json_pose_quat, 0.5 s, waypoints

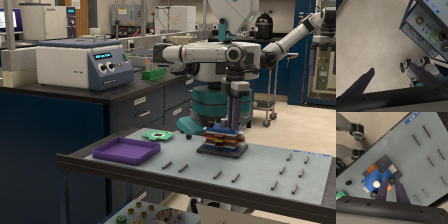R 541 -252 123, 0 0 -100, 100 -10 0, 22. L 336 355 256, 0 0 -100, 0 -100 0, 128. Base. Camera 1742 -1033 521, -89 39 -24, 40 92 1
{"right": {"position": [0.541, -0.252, 0.123], "rotation": [0.001, 0.740, 0.672, -0.001], "gripper": 0.022}, "left": {"position": [0.336, 0.355, 0.256], "rotation": [0.000, 1.000, 0.000, 0.000], "gripper": 0.128}, "base": [0.000, 0.000, 0.000]}

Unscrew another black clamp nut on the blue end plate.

{"right": {"rotation": [0.001, 0.234, 0.972, 0.000], "gripper": 0.014}}
